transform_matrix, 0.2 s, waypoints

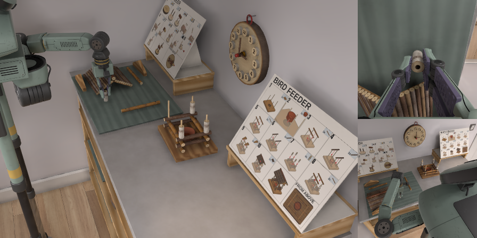R 525 193 54, 0 0 -100, -100 0 0, 18. Base. Camera 233 -1357 982, 32 76 -57, 92 -38 1
matrix: 0.002 -1.000 -0.003 0.525 -1.000 -0.002 0.001 0.193 -0.001 0.003 -1.000 0.054; gripper: 0.018
base: 0.000 0.000 0.000

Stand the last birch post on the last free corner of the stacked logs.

matrix: 0.002 -1.000 -0.001 0.526 -1.000 -0.002 0.001 0.193 -0.001 0.001 -1.000 0.062; gripper: 0.010
